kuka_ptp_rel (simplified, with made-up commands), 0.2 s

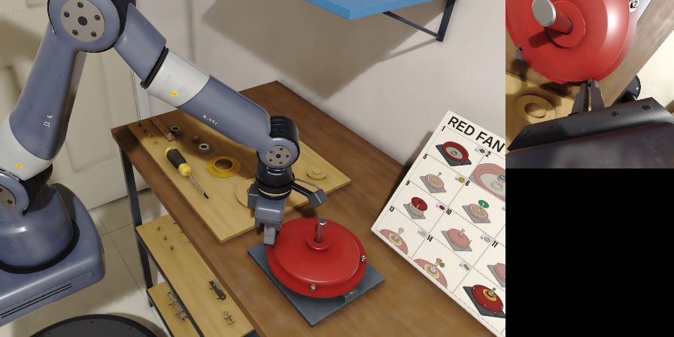R joints 36 39 85 1 57 10, 442 -272 72, 0 1 -100, -72 -69 -1, 8. Torso joints 498. Base. Camera 52 -738 715, 46 63 -62, 82 -57 3

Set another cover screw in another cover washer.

PTP_REL {A1 0.04, A2 0.15, A3 0.05, A4 0.00, A5 -0.19, A6 -0.04}
GRIP(0.0)
